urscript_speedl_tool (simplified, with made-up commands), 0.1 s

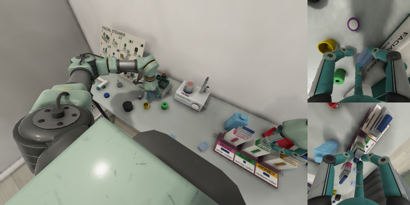R 454 439 124, 0 100 0, -55 0 -84, 17, tips 0 -23 146, 10 9 143, -11 9 143. L -22 572 471, 0 100 0, -45 0 89, 44, tips 0 34 147, 19 -11 144, -29 -18 147. Base. Camera 601, 0 81 59, 100 0 0

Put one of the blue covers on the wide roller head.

right: speedl(in_tool([0.002, 0.007, -0.005, 0.00, 0.00, 0.00]), a=5)
right: rq_move(211)
right: set_thumb([0.000, -0.020, 0.001])
right: set_index([0.030, 0.016, 0.001])
right: set_middle([-0.027, 0.014, 0.001])
left: speedl(in_tool([0.004, -0.003, -0.003, 0.00, 0.00, 0.00]), a=5)
left: rq_move(202)
left: set_thumb([0.000, 0.000, 0.000])
left: set_index([0.000, 0.000, 0.000])
left: set_middle([0.000, 0.000, 0.000])
set_base([0.000, 0.000, 0.00])
